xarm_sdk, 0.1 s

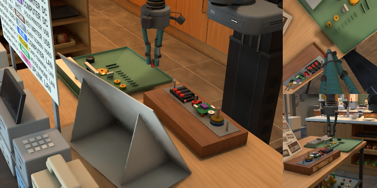R 508 92 952, 0 -1 -100, 4 -100 1, 22. Camera 1228 1229 1567, -44 -75 -49, -86 50 1
arm.set_servo_cartesian([508.2, 91.9, 952.4, 179.7, -0.1, 2.3])
arm.set_gripper_position(143)

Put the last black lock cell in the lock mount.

arm.set_servo_cartesian([500.1, 138.9, 952.4, 180.3, -0.5, -21.8])
arm.set_gripper_position(78)
